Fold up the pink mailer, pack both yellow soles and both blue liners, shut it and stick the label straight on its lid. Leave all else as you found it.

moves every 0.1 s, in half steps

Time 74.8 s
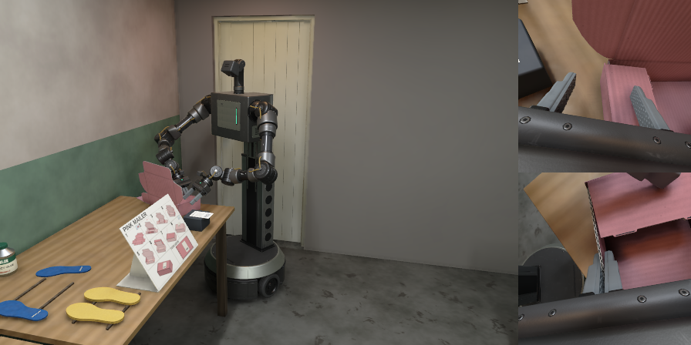C516 R400693769549577459433503426003e348625854 L403683734435561454441498580072e507642731

R489500483500522500500 L469506496514480474500
R491500486500516500500 L482506497510486482500
hold
hold
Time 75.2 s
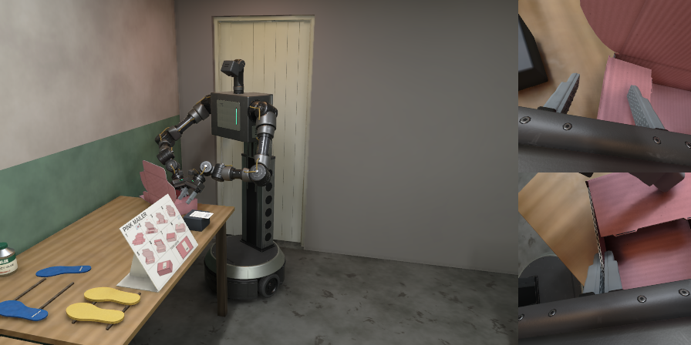C516 R399693766544577454426502433003e349626855 L398683734447571453433499574070e501646737

R502500499502502499500
hold
R500500500
L496510500498500497474
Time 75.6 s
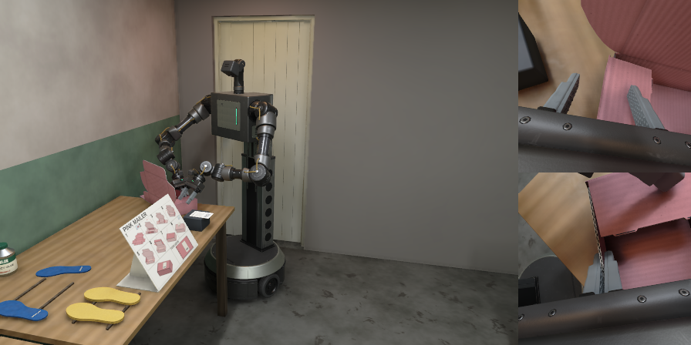C516 R399693766544577454426502433002e349626855 L398683734447571453433499574070e501646737

L486520504496500490500
L479530508494500487500
L477538508492498484500
L483540504492498484500
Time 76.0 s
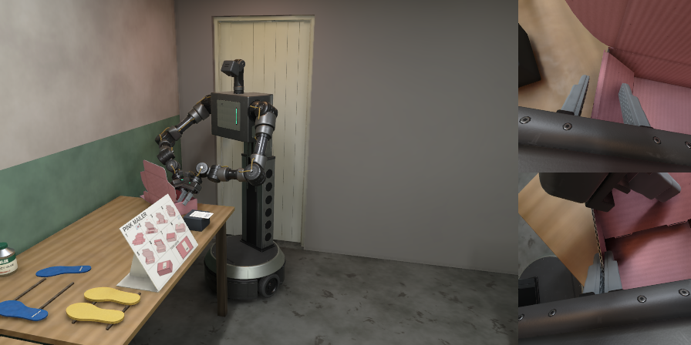C516 R399693766544577454426502433002e349626855 L395688736453573450432506573044e494646738

L492538498493498481500
L503538493492500479500
L508536490489500479500
L508528490492500488460
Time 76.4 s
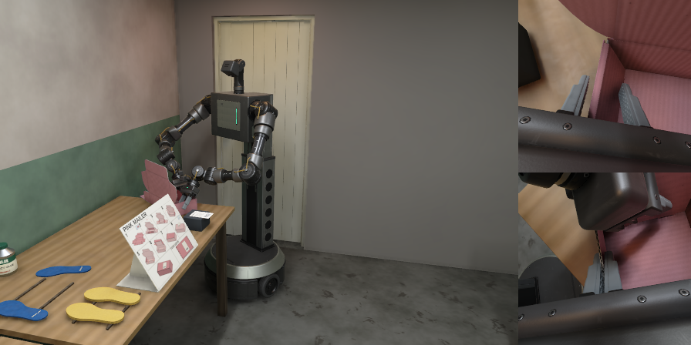C516 R399693766544577454426502433002e349626855 L395694735462575446434519572044e488646739

L505512492505500504460
L502500496515500519460
L503494498520500528460e562528520
L504492495516500525470
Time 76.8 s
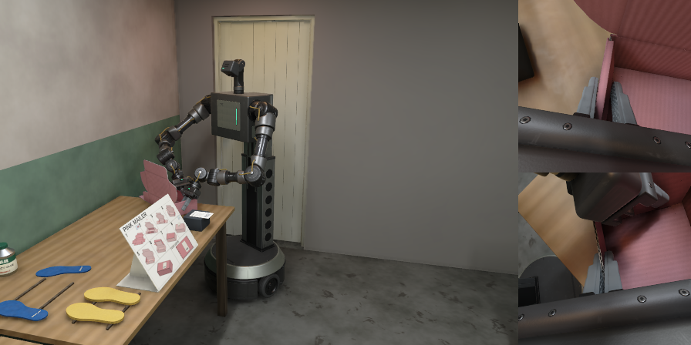C516 R399693766544577454426502432003e349626855 L395695734453575453433504574013e494649742

L502496496
hold
hold
L500498500499500503500
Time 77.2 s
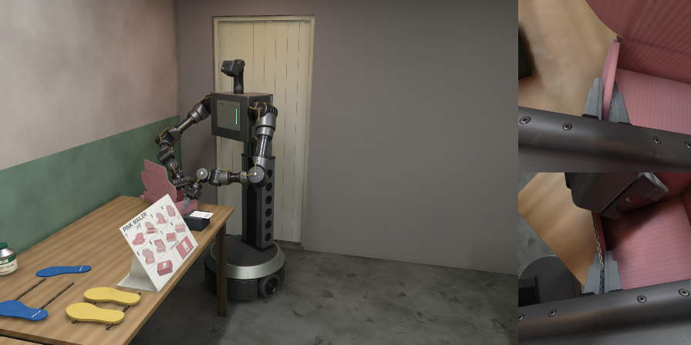C516 R399693766544577454426502433003e349626855 L395695734451575455432500574008e498651743

L500496500
hold
hold
hold
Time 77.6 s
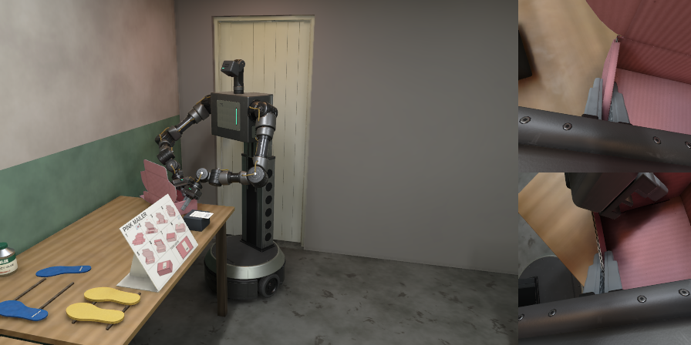C516 R399693766544577454426502433003e349626856 L395695734451574455432500574008e498651743

L500504500498500504504
L502510499495500503500
L502516499
L503520498492500503500
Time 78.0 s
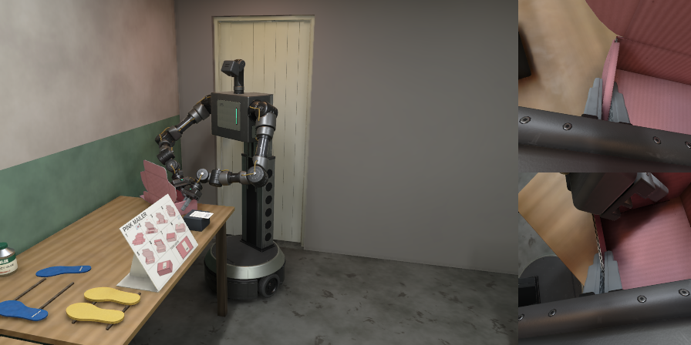C516 R399693767544578455426502433002e349626855 L395695734450573454432500574008e497650743

R499500498502502499500 L503524498
L505528497493500500500
L505530497
R499500498503502498500 L505528497493500497521
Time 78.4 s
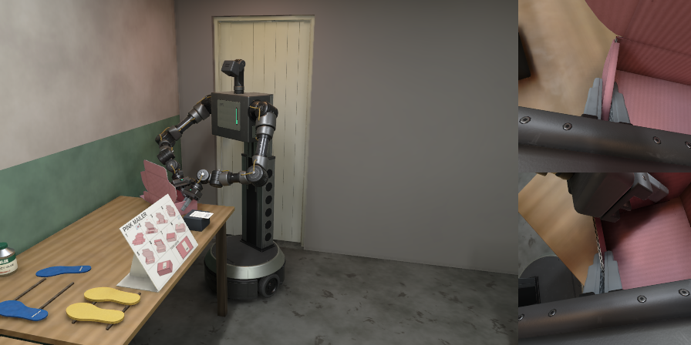C516 R399693767544578455426502433003e349626855 L395695734449571452432501574009e497649741

L507530496491500494500
L510530494488500489500
L511528491481500486500
L510528489480500487500
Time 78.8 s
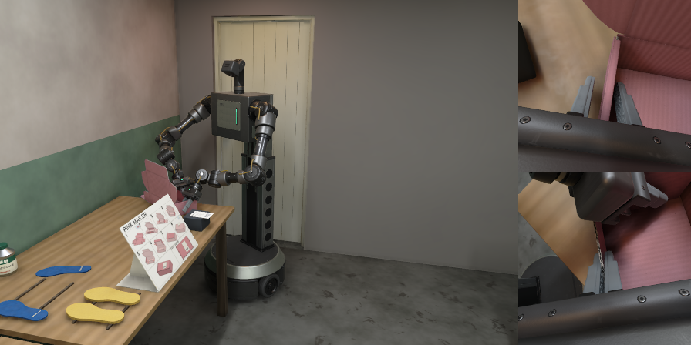C516 R399693767544578455426503433002e349626855 L396696734455572448433511574030e494648740

L508528490483500492500
hold
L503528493491500501500
hold
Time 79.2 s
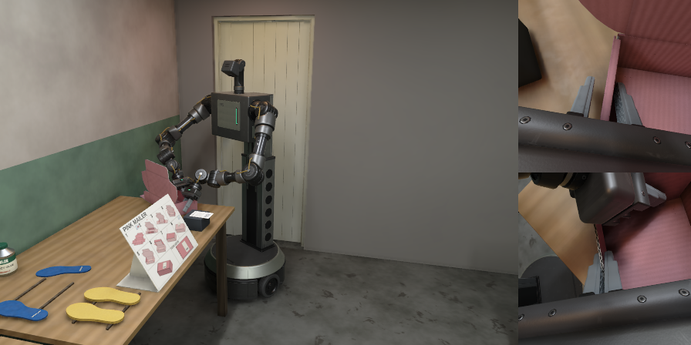C516 R399693767544578455426503433002e349626855 L396697733457573446433515573030e491646739

hold
L509514506503500508494
L515502519510500512500
L519488530518500517500
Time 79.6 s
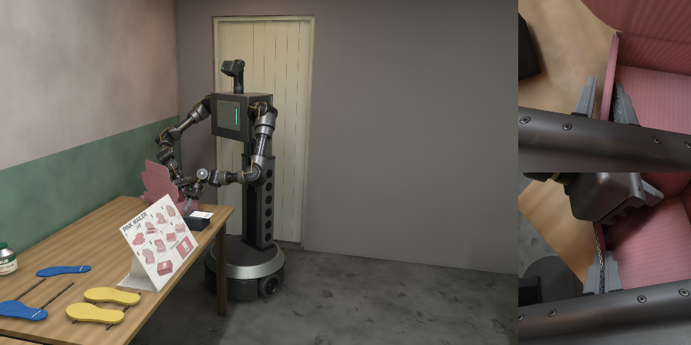C516 R399693767545577456427504432003e349626855 L398696734457574449433511573024e495648740

L518478531518500517500
L508476516
L502488506503500505500
hold
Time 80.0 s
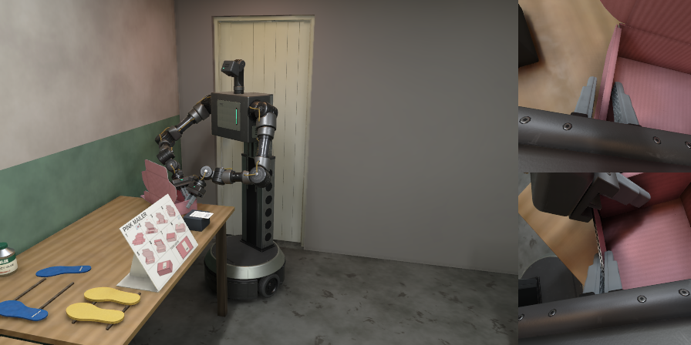C516 R399693766544577455425503433002e349626855 L400693739451575455432500574024e501651743

hold
hold
L501500502500500500476
hold
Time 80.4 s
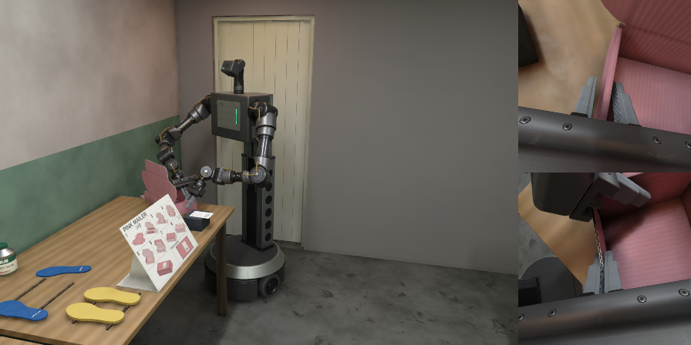C516 R399693766544577455425503433002e349626855 L400693739451575455432500574021e501651743

hold
hold
hold
hold
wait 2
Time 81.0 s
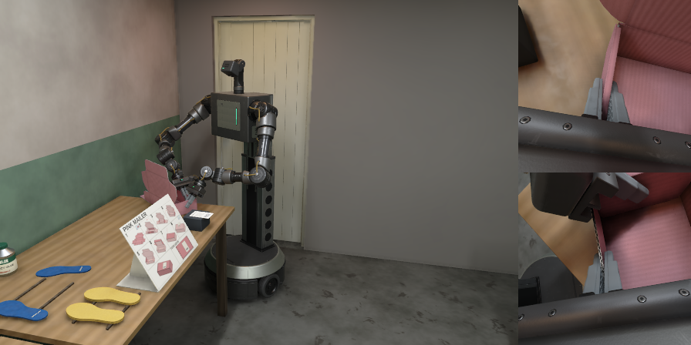C516 R399693766544577455426503433002e349626855 L400693739451575456433499574008e501651743

R501502502500500500517
hold
hold
hold
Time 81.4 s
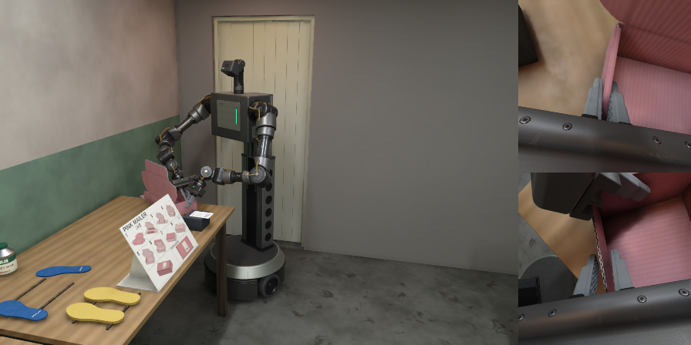C516 R399694767544577455426503433019e349627855 L400693739451575456432499574008e501651743

R491480508
R475448523
R457430541500506500540 L498498497500502500500
R448434552497514499540e453466572 L497496492500508500500
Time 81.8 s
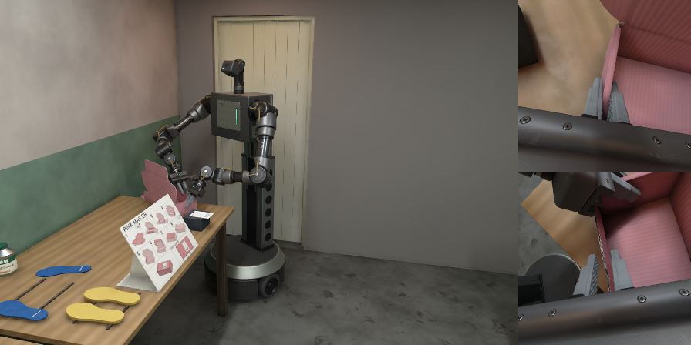C516 R394684772543577454424503435019e344623860 L400693738451575456433499574008e501651743

R444456561494524499540e461480596 L495494489500514500500
R442476565491528496540 L496496486500516500500
R445490573491530496540 L495498484499516503500
R445494578491530496536 L495500484499514503500
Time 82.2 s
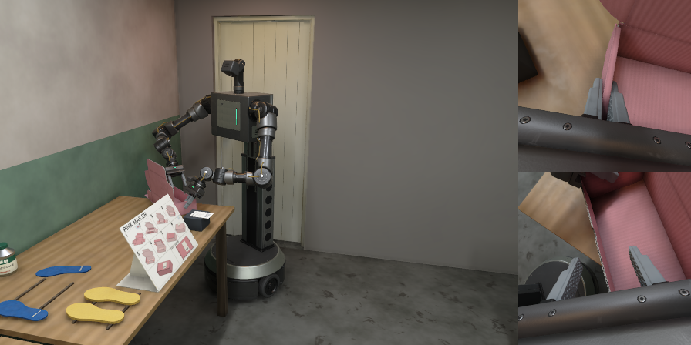C516 R384680783536575444415502448068e339621880 L399693736447575461440500580008e505653747

R449494580491530496500 L496498486501514502500
R454496584491530496500 L496498486501514502500
R459498585490530499500 L494498487501514502500
R463504587490530499500 L494500487501514502500
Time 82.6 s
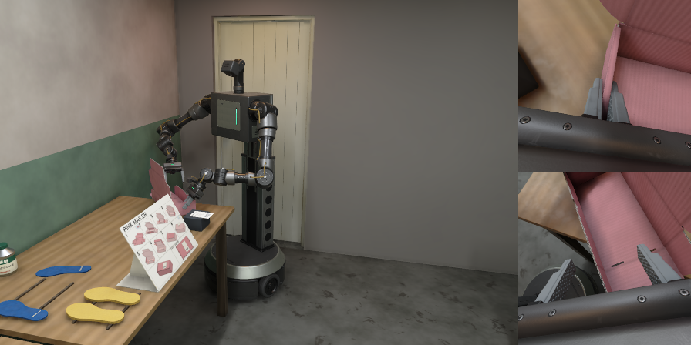C516 R374679801523570432405500468089e339620904 L398693733442575467449500586008e507655749

R477522572492524498500 L494500487501514502500
R496550545494516499500 L494500490501516502500
R515572516496510500500e531538518 L494500490501516502500
R526588500 L492504488500516500500
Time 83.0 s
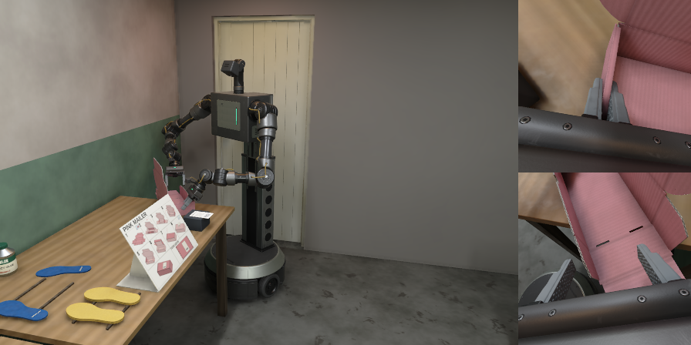C516 R373689809516567428402500479089e345622917 L397693731439574473459500591008e507654749

R525572494500504500500 L494506490500512500500
R516540495
R506512498
hold
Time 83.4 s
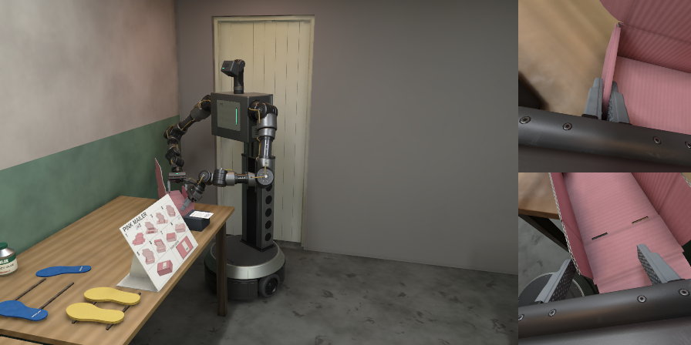C516 R376696808515567427402500480089e348628916 L396693730438575476463499593008e506654747

L502500499
R496498498500498500500
R485498488500492500500
R471498476500484500500
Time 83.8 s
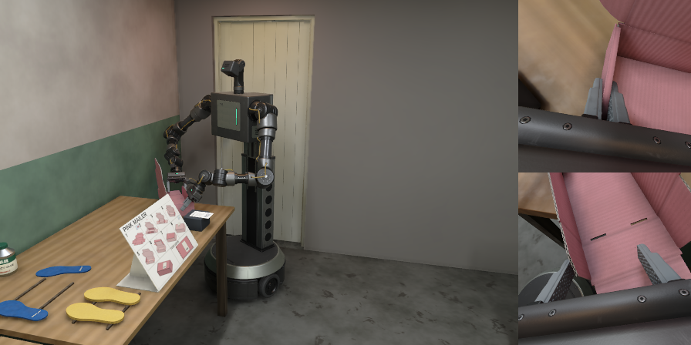C516 R374696807517567428403500477089e348628915 L396693730438574475463499593008e506654747

R462500467500478500500
R463500464502478499500
R478498457502484499500
R494498449500490500500
